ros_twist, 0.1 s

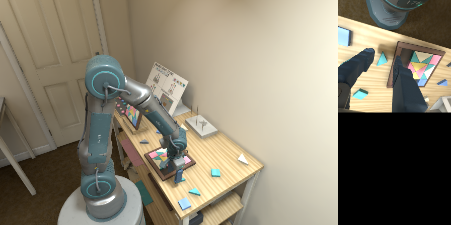R 317 -147 79, 10 19 -98, 42 88 21, 49. Base. Camera -205 -511 840, 68 49 -55, 58 -82 -1

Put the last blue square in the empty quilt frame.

twist: {linear: {x: -0.126, y: -0.214, z: -0.050}, angular: {x: 0.01, y: -0.01, z: -0.13}}
gripper: {position: 0.049}
cmd_vel: {linear: {x: 0.000, y: 0.000}, angular: {z: 0.00}}
